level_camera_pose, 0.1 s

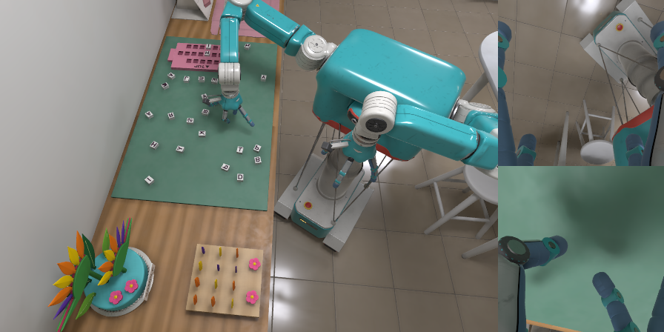R -51 925 766, 0 100 0, 49 1 87, 34, tips 0 -24 123, 96 0 109, 0 24 124, -92 0 112. L 282 712 428, 0 100 0, -82 0 58, 126, tips 0 73 123, 73 0 123, 0 -73 123, -73 0 123. Base. Camera 983, 2 86 51, 100 -2 0
R487731442500600500549501587034t500500500i500500500m500500500r500500500 L570678357500600500418500558126t500500500i500500500m500500500r500500500 B500500500

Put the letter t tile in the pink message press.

R491731428500600500535500594034i499500500r496500496
